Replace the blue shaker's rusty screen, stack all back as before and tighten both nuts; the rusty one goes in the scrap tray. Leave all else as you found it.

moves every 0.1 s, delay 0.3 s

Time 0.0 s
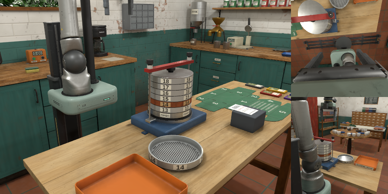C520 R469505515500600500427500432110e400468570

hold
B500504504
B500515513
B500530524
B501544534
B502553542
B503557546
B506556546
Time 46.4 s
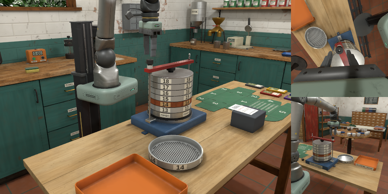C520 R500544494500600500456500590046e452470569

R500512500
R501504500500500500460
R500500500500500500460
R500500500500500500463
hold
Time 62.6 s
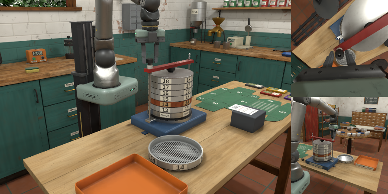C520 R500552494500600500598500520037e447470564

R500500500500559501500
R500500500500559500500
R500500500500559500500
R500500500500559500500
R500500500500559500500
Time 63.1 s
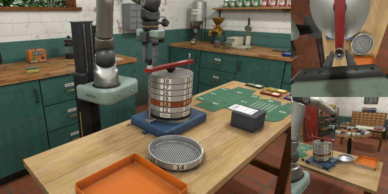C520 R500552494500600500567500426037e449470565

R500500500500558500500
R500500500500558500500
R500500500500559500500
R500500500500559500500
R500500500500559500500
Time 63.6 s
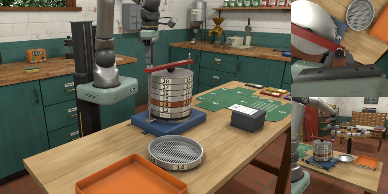C520 R500551494500600500463500407037e450470566

R500500500500559500500
R500500500500558500500
R500500500500558500500
R500500500500559500500
R500500500500559500500
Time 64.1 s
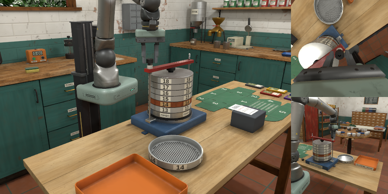C520 R500552494500600500400500494037e451470566

R500500500500558500500
R500500500500559500500
R500500500500559500500e499500499
R500500500500558500500
R500500500500555500500
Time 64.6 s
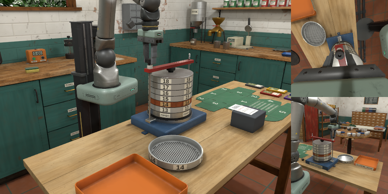C520 R500552494500600500451500587037e452470567

R501500501500538500500
R500500500500518500463
hold
R500500500500501501500
hold
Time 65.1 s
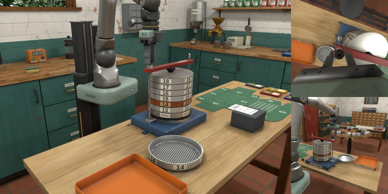C520 R501552494500600500545500589037e453470567

R500500500500496500500
R500500500500476500500
R500499500500455500500
R500499500500446500500
R500499500500445500500
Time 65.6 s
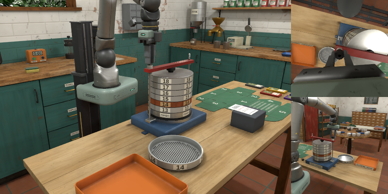C520 R500552494500600500548500588026e453470567

R500499500500445500500
R500499500500445500500
R500499500500445500500
R500499500500444500500
R500499500501444500500
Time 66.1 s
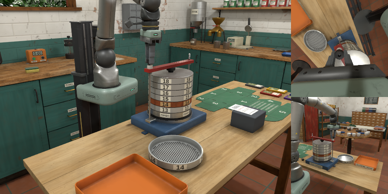C520 R500552494500600500455500590026e452470567

R500499500501445500500
R500499500500444500500
R500499500500444500500
R500499500501445500500
R500499500501445500500
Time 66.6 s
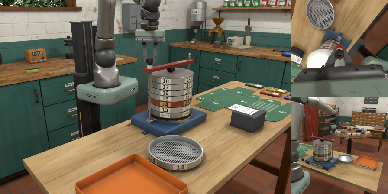C520 R500551494500600500400500505026e451470567

R500499500500444500500
R500499500500445500500
R500499500501445500500e496501495
R500499500500444500500
R500499500500444500500
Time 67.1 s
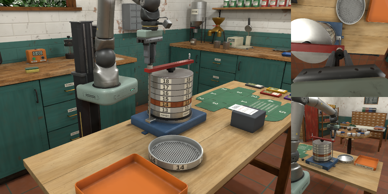C520 R500551494500600500446500416026e450470566

R500499500500444500500
R500499500500445500500
R500499500500445500500
R500499500500445500500
R500499500500445500500
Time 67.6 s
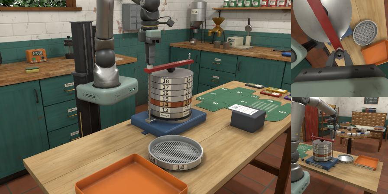C520 R500551494500600500548500412026e449470565

R500499500500444500500
R500499500500448500500
R500499500500468500500
R500499500500489500500
hold
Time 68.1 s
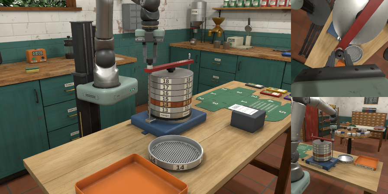C520 R500551494500600500600500498026e448470564

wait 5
R500498500
hold
hold
R500498500500503500511
R500498500500510500500
R500500500500529500500
R500501500500549500500
